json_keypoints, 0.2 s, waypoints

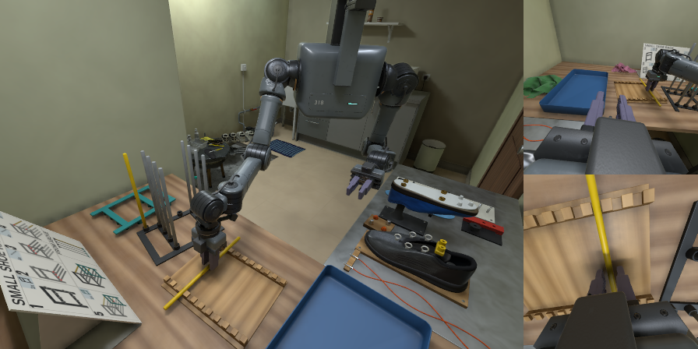R 579 -433 36, 5 -3 -100, -53 -85 0, 23. L 447 7 230, 78 -61 -14, -62 -78 -9, 26. Base. Camera 1069 -276 644, -86 -1 -51, -3 100 3
{"right": {"points": [573.0, -429.0, 155.8, 590.6, -414.5, 36.0, 567.8, -451.2, 36.0]}, "left": {"points": [352.6, 80.0, 247.1, 432.2, -10.7, 228.2, 460.9, 25.3, 232.2]}, "base": [0.0, 0.0, 0.000]}

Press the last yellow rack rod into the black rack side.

{"right": {"points": [578.9, -431.7, 138.4, 590.2, -413.0, 18.5, 567.4, -449.8, 18.4]}, "left": {"points": [352.5, 80.0, 247.1, 432.1, -10.7, 228.2, 460.7, 25.3, 232.2]}}
